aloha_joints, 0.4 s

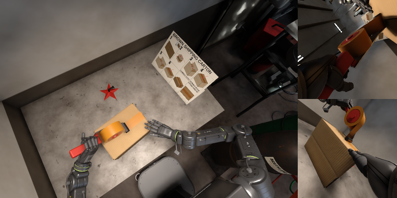R joints 24 47 -58 132 9 -55 45, 418 -61 910, 27 17 -95, 80 51 32, 28, tips 46 87 63, 23 123 78, 4 132 81, -15 121 82, -33 105 70. L joints 17 60 -28 103 14 30 -19, 564 238 1099, 97 -24 6, 24 84 -48, 0, tips 6 -20 105, 15 -32 76, 5 -27 70, -7 -21 67, -16 -23 66. Torso joints 762. Base. Camera 375 111 1821, 25 -25 -94, -53 -85 8
[0.301, 1.045, -0.489, 1.801, 0.249, 0.530, -0.323, 0.00, 0.006, -0.020, 0.105, 0.015, -0.032, 0.076, 0.005, -0.027, 0.070, -0.007, -0.021, 0.067, -0.016, -0.023, 0.066, 0.415, 0.816, -1.014, 2.308, 0.150, -0.965, 0.783, 0.34, 0.046, 0.087, 0.063, 0.023, 0.123, 0.078, 0.004, 0.132, 0.081, -0.015, 0.121, 0.082, -0.033, 0.105, 0.070, 0.762, 0.000, 0.000, 0.000]

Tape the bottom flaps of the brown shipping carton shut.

[0.268, 0.976, -0.450, 1.739, 0.290, 0.626, -0.333, 0.00, 0.002, -0.024, 0.104, 0.014, -0.030, 0.074, 0.005, -0.027, 0.066, -0.007, -0.020, 0.064, -0.014, -0.023, 0.064, 0.432, 0.807, -1.026, 2.290, 0.189, -0.995, 0.771, 0.15, 0.046, 0.088, 0.063, 0.022, 0.111, 0.091, 0.002, 0.117, 0.097, -0.014, 0.119, 0.085, -0.033, 0.104, 0.071, 0.762, 0.000, 0.000, 0.000]
